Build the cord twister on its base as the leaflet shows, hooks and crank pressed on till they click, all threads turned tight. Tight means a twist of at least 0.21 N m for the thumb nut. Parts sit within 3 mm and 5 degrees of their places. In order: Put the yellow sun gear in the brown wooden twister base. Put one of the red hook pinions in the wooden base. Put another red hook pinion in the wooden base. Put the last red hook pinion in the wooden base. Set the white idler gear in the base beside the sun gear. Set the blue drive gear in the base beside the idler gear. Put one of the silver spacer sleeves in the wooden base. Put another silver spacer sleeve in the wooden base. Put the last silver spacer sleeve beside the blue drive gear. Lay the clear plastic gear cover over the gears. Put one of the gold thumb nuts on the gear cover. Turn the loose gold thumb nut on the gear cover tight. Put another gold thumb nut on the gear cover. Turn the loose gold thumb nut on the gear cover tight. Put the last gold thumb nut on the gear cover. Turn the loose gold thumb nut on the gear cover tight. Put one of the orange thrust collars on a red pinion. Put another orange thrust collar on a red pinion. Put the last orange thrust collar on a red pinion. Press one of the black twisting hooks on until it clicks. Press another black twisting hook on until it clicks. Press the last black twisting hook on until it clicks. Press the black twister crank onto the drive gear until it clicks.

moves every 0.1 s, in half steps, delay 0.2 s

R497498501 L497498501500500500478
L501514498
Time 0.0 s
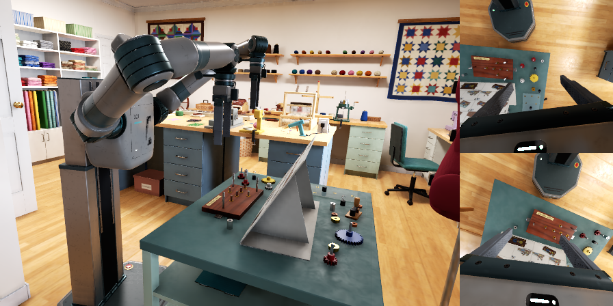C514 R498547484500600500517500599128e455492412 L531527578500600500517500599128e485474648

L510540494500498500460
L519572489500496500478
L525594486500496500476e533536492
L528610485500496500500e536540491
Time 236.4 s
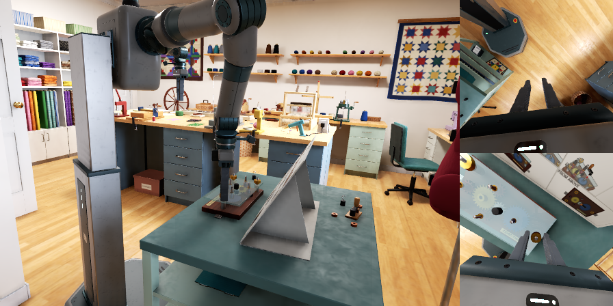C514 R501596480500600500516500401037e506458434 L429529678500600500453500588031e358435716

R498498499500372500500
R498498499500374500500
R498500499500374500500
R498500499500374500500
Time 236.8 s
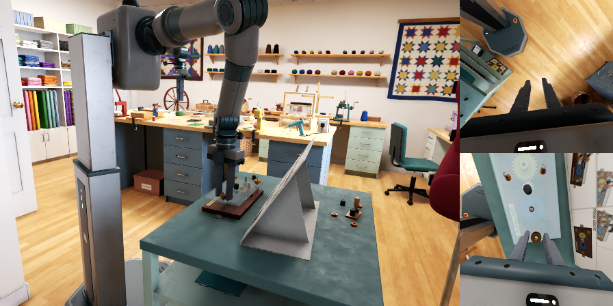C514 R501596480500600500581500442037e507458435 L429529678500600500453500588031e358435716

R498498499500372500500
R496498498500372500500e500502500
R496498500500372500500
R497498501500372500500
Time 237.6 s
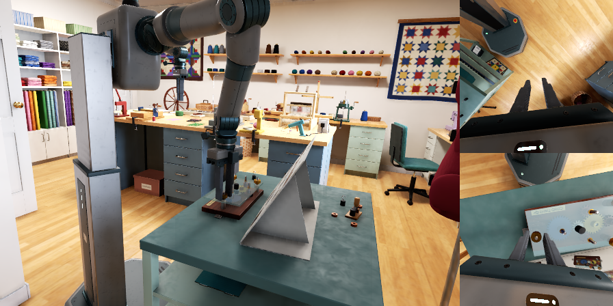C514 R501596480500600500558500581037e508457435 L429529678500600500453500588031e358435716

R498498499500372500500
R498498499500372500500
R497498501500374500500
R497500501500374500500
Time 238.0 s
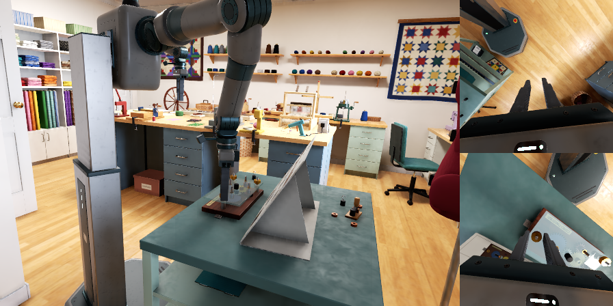C514 R501596480500600500484500599037e509457436 L429529678500600500453500588031e358435716

R496500500500372500500
R496498498500380500500
R498498499500416500500
R500498500501458498500
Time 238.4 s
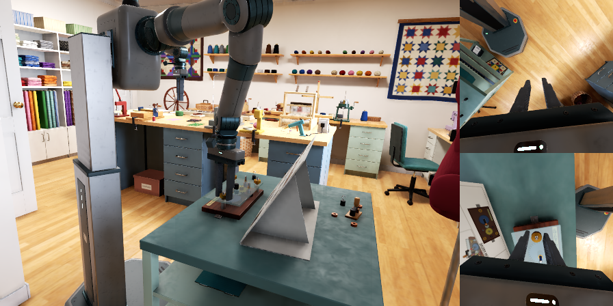C514 R501597480499600500419499559037e510457437 L429529678500600500453500588031e358435716

hold
R498498499500498500463
hold
hold
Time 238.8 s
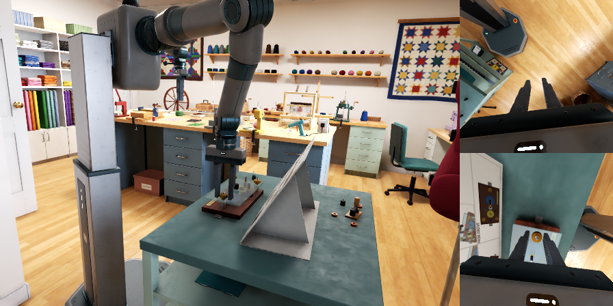C514 R501596480500600500406500534037e511456437 L429529678500600500453500588031e358435716

hold
hold
R500498500499500497500
hold
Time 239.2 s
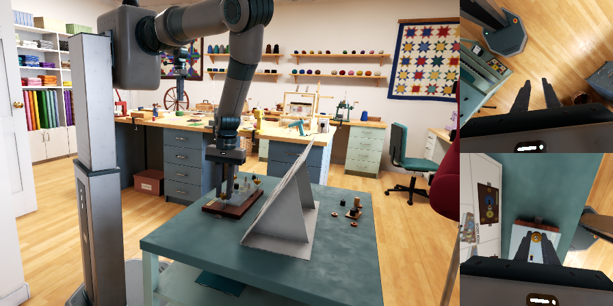C514 R501596480499600500406499535025e511456437 L429529678500600500453500588031e358435716

hold
hold
R498498499500542500500
R498498499500586500500
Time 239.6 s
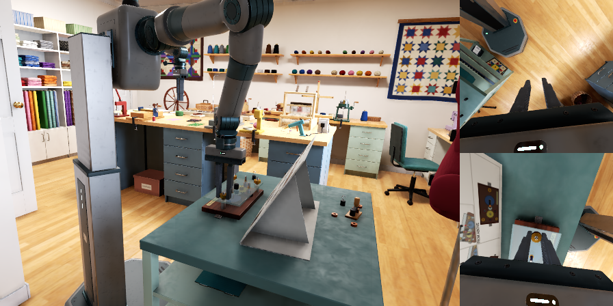C514 R501596480500600500406500534025e511456437 L429529678500600500453500588031e358435716

R498498499500616500500
R498498499498624499500
R498498499498626499500e494506495
R498498499500626500500
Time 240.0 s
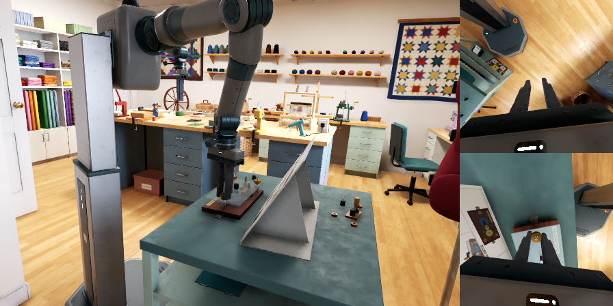C514 R501596480499600500434499575025e510456437 L429529678500600500453500588031e358435716

R498498499500626500500
R498498499498626499500
R498498499498626499500
R500498500500626500500
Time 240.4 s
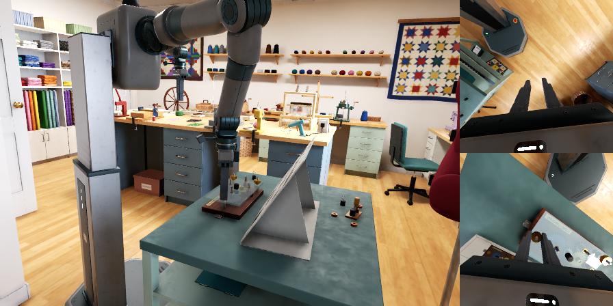C514 R501596480500600500506500600025e509457436 L429529678500600500453500588031e358435716

R500498500500626500500
R500498500500626500500
R500498500500626500500
R500498500500626500500
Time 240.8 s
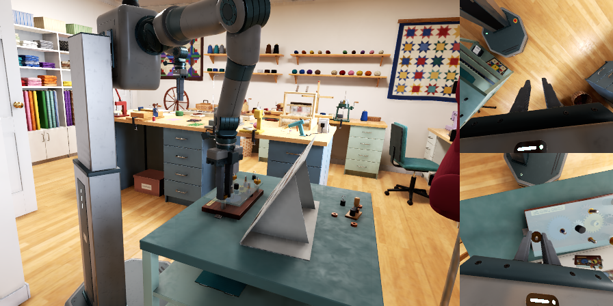C514 R501597480500600500574500567025e509457436 L429529678500600500453500588031e358435716

R500498500500626500500
R500498500500626500500e491504491
R500498500500626500500
R500498500500626500500
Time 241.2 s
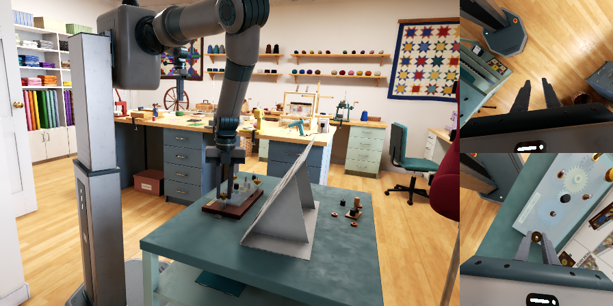C514 R501597480500600500600500496025e508457435 L429529678500600500453500588031e358435716

R500498500500626500500
R500498500500626500500
R500498500500626500500
R500498500500626500500
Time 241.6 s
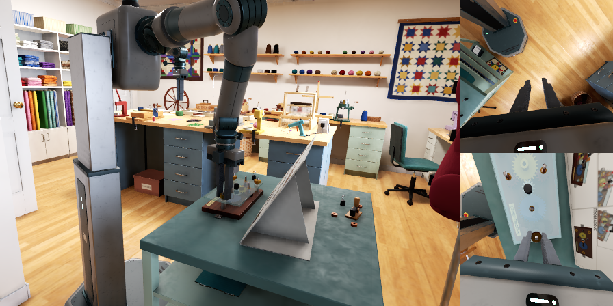C514 R501597480500600500569500427025e507458434 L429529678500600500453500588031e358435715

R500498500500626500500
R500498500500626500500
R500498500500626500500
R500498500500626500500
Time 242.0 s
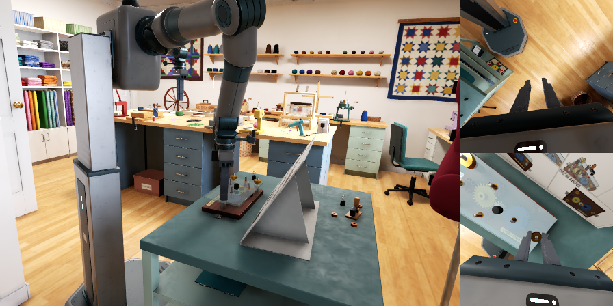C514 R501597480500600500498500400025e506458434 L429529678500600500453500588031e358435715

R500498500500626500500
R500498500500618500500
R500498500500582500500
R500498500500542500512
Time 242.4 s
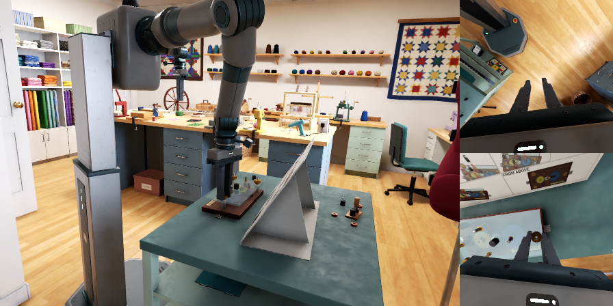C514 R501597480500600500429500430025e505459433 L429529678500600500453500588031e358435716

hold
hold
hold
R496500498500492500500
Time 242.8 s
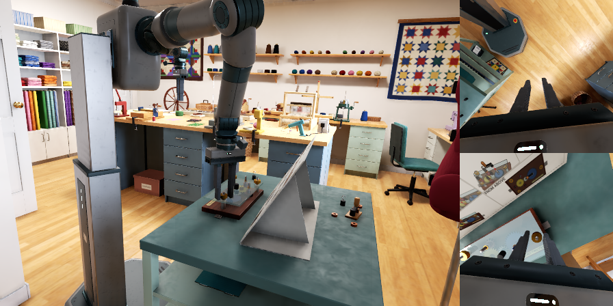C514 R501597480500600500412500452037e505459433 L429529678500600500453500588031e358435715

R496498498500456500500
R496498500500414500500
R497498501500384500500
R497500501500374500500
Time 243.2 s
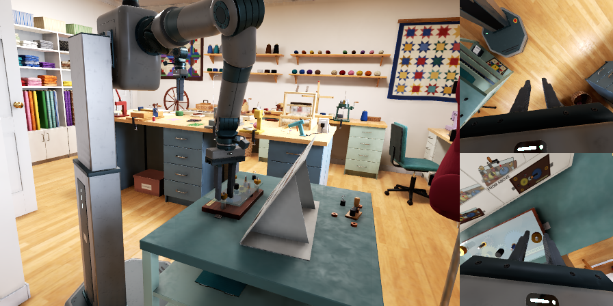C514 R501597480500600500420500440037e505459433 L429529678500600500453500588031e358435715

R498500499500372500500
R498498499500372500500e502502501
R497498501501374498500
R497498501501374498500
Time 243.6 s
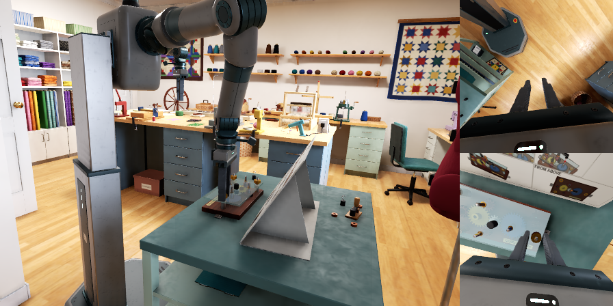C514 R501597480500600500484500401037e506459434 L429529678500600500453500588031e358435716

R496498500500374500500
R498498499500372500500
R498498499500372500500
R498498499500372500500
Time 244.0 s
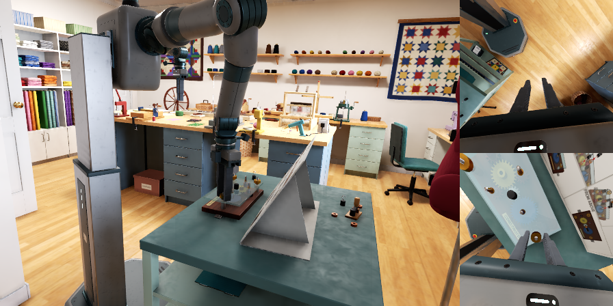C514 R501597480500600500558500419037e507458434 L429529678500600500453500588031e358435715

R497498501500372500500
R497498501500372500500
R497498501500374500500
R498498499500374500500
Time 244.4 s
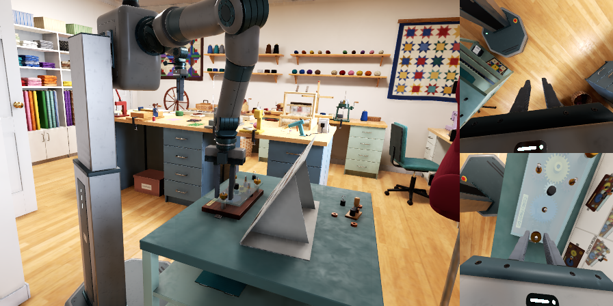C514 R501597480500600500599500484037e508458435 L429529678500600500453500588031e358435715

R498498499500372500500
R498500499500372500500
R498500499500372500500
R497498501500374500500
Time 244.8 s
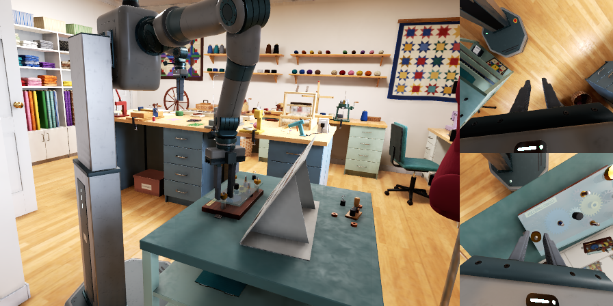C514 R501597480500600500581500559037e509457436 L429529678500600500453500588031e358435715

R497498501500374500500e500504500
R498498499500372500500
R498498499500372500500
R496498498500372500500
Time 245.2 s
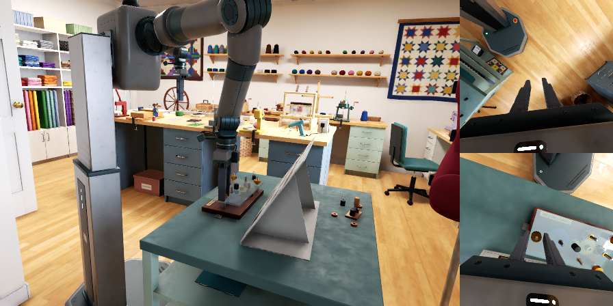C514 R501597480500600500516500599037e509457436 L429529678500600500453500588031e358435715

R496498498500372500500
R498498499500372500500
R498498499500374500500
R498498499500380500500
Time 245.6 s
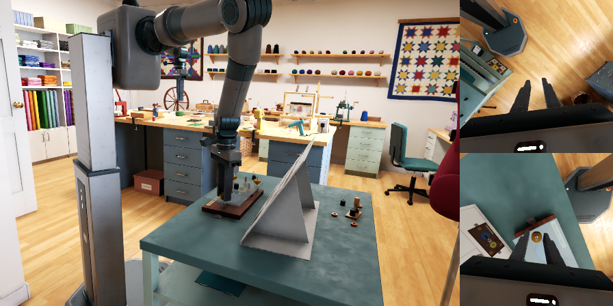C514 R501597480499600500441499581037e510457436 L429529678500600500453500588031e358435716

R497498501501416498500
hold
hold
R498498499498498499463
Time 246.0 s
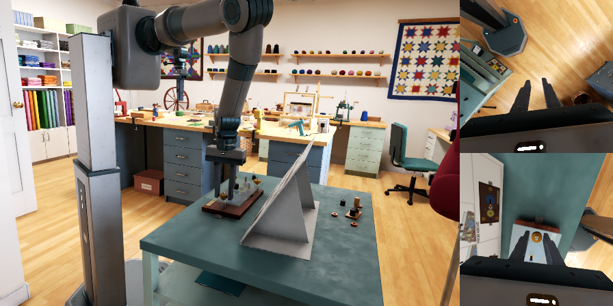C514 R501597480499600500405499530037e510457437 L429529678500600500453500588031e358435716

hold
hold
hold
hold
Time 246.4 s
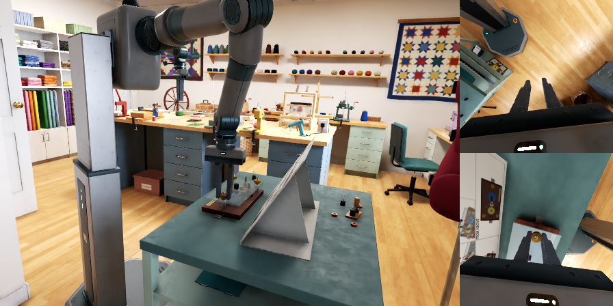C514 R501597480500600500404500527025e510457437 L429529678500600500453500588031e358435716

hold
R500500500500544500500
R500500500500588500500
R500500500500620500500
R500500500500628500500
R500500500500630500500
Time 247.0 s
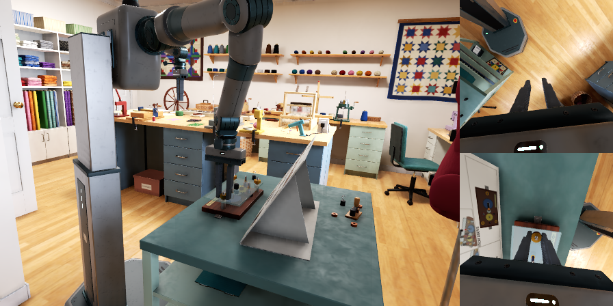C514 R501597480499600500412500548025e510457437 L429529678500600500453500588031e358435716

R500500500500632500500
R500500500498632499500
R500500500498632499500
R500500500498630499500
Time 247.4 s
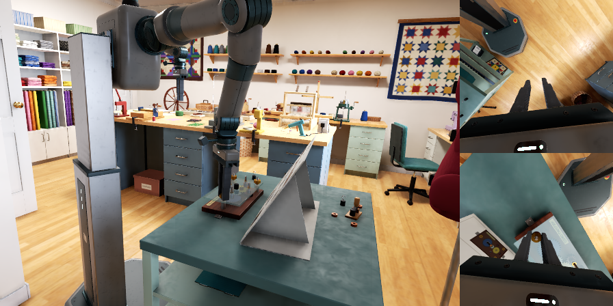C514 R501597480499600500472500596025e510457437 L429529678500600500453500588031e358435716

R500500500500630500500e491506491
R500500500500630500500
R500500500500630500500
R500500500500630500500
